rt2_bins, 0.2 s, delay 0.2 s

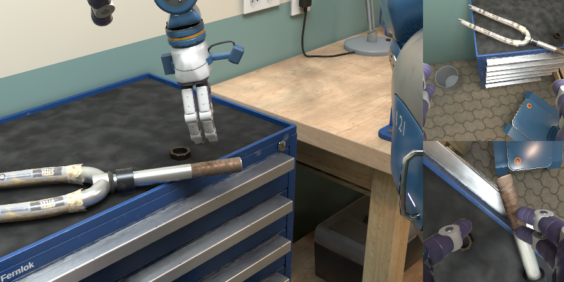R 432 -250 1048, -18 -3 -98, 5 100 -4, 47, tips 0 -33 145, 12 32 146, -12 32 146. L 571 195 1334, 35 -58 -74, -83 -56 4, 126, tips 0 75 145, 12 -74 147, -12 -74 147. Camera 400 717 1474, 2 -91 -42, -100 -2 -2

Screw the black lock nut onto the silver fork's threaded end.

0 138 117 113 130 118 88 159 128 128 128 128 128 128 128 128 128 128 128 128 128 128 128 0 128 128 128 128 128 128 128 128 128
